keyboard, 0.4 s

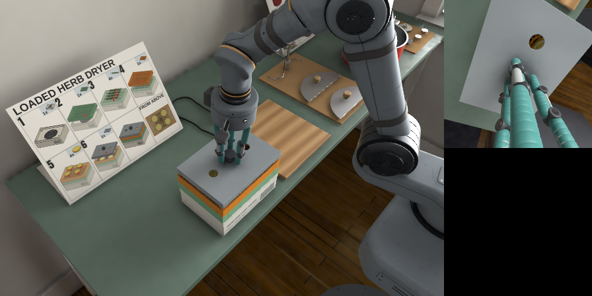R 17 714 618, -4 100 2, 90 3 44, 32. Base. Camera 888, 0 74 67, 100 0 0

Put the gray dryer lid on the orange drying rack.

> f11 x11
